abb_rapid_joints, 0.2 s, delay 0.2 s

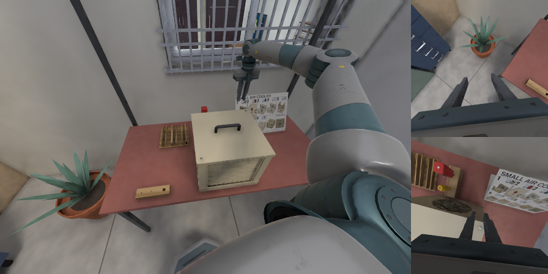R joints 103 56 -108 64 -80 87 18, 673 -570 348, 1 0 -100, -21 -98 0, 24. L joints 106 89 -98 137 -107 88 72, 460 485 373, 38 17 -91, 42 -91 0, 69. Torso joints 768. Base. Camera 124 -36 776, 61 -33 -72, -47 -88 0
T_ROB_R: MoveAbsJ [103.2,55.9,-107.6,63.6,-80.3,86.8,18.3], vmax, fine, tool0;
T_ROB_R: g_MoveTo 24.1;
T_ROB_L: MoveAbsJ [106.4,88.8,-97.9,136.7,-107.4,87.8,72.2], vmax, fine, tool0;
T_ROB_L: g_MoveTo 69.0;
Set_torso [767.9];
Set_base [0.0,0.0,0.0];

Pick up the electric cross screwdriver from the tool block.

T_ROB_R: MoveAbsJ [103.2,55.9,-107.6,63.6,-80.3,86.9,18.3], vmax, fine, tool0;
T_ROB_L: MoveAbsJ [106.4,88.8,-98.0,136.6,-107.5,87.7,72.2], vmax, fine, tool0;
Set_base [-7.4,-112.6,9.8];
